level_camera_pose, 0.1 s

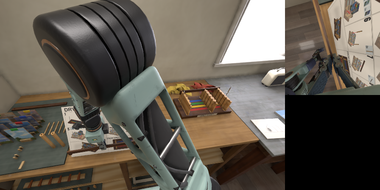R -199 611 294, 0 100 1, -17 -1 98, 5. Base. Camera 745, 0 67 75, 100 0 0
R450653324500600501483499598005 B500500500

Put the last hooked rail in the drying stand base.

R463651326500600501483499598000
